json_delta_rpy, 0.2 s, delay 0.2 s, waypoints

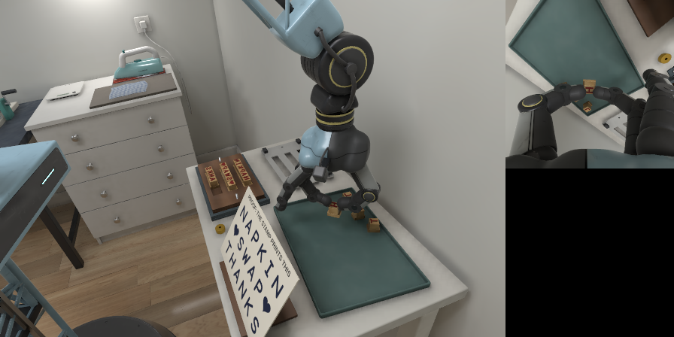R 734 43 85, 2 -1 -100, -83 55 -2, 10, tips 0 -18 158, 30 99 174, 0 15 160, -30 103 173. Base. Camera 583 -400 502, 1 82 -57, 99 -9 -12

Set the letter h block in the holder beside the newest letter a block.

{"arm": {"position": {"x": -51.5, "y": 47.4, "z": -0.2}, "rotation": {"roll": -0.7, "pitch": -0.8, "yaw": 10.5}, "grip": 0.00, "thumb": {"thumb_x": 0.0, "thumb_y": 7.9, "thumb_z": -4.1}, "index": {"index_x": 0.0, "index_y": -3.8, "index_z": 1.7}, "middle": {"middle_x": 0.0, "middle_y": -11.0, "middle_z": -6.1}, "ring": {"ring_x": 0.0, "ring_y": -3.8, "ring_z": 2.3}}, "base": {"forward": -0.1, "left": 0.1, "turn_left": 0.0}}
